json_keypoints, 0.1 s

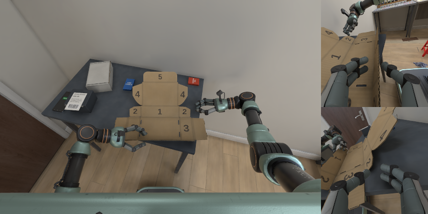R 554 -206 819, 7 93 -35, 93 -19 -31, 22, tips 0 -18 143, 12 22 145, -12 21 145. L 374 82 830, 11 -88 -45, -97 0 -24, 29, tips 0 24 145, 12 -22 146, -12 -22 146. Base. Head 0 55. Camera 125 -1 1445, 57 0 -82, 0 -100 0
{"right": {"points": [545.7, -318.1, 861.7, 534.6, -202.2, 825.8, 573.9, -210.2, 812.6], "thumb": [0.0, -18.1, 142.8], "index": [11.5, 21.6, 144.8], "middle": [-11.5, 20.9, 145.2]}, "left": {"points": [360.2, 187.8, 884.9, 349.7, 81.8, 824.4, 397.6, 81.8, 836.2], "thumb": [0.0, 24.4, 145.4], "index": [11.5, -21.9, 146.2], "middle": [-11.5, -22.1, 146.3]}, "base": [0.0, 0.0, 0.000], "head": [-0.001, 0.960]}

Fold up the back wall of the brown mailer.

{"right": {"points": [545.7, -318.2, 861.6, 528.0, -201.0, 827.9, 580.4, -211.7, 810.3], "thumb": [0.0, -27.6, 145.4], "index": [11.5, 26.3, 146.3], "middle": [-11.5, 26.0, 146.7]}, "left": {"points": [360.0, 187.9, 884.9, 347.8, 81.8, 824.0, 399.2, 81.8, 836.7], "thumb": [0.0, 25.4, 145.8], "index": [11.5, -24.4, 146.2], "middle": [-11.5, -24.6, 146.2]}, "base": [0.0, 0.2, 0.000], "head": [0.000, 0.960]}
